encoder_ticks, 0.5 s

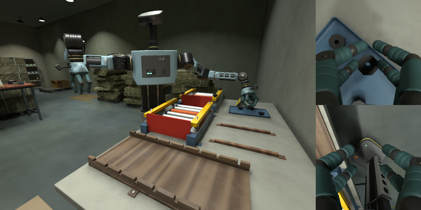R joints 81 100 -64 122 -80 103 -16, 332 -418 261, 0 0 -100, -78 -63 0, 39, tips 19 -28 131, 19 28 131, -19 28 131, -19 -28 131. L joints 125 134 -117 88 -93 66 -135, 258 669 68, 50 1 -87, 1 -100 0, 7, tips 19 14 128, 19 -9 127, -19 -23 131, -19 22 131. Torso joints 809. Base. Camera 1086 -191 379, -94 19 -28, 20 98 -3
2973,3187,1316,3435,1143,3225,1869,39,19,-28,131,19,28,131,-19,28,131,-19,-28,131,3469,3578,715,3045,989,2800,514,7,19,14,128,19,-9,127,-19,-23,131,-19,22,131,809,0,0,2048

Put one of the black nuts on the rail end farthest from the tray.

2973,3186,1316,3435,1143,3226,1869,39,19,-28,131,19,28,131,-19,28,131,-19,-28,131,3426,3554,814,3262,1017,2917,611,6,19,13,128,19,-8,127,-19,-9,126,-19,8,126,809,0,0,2048
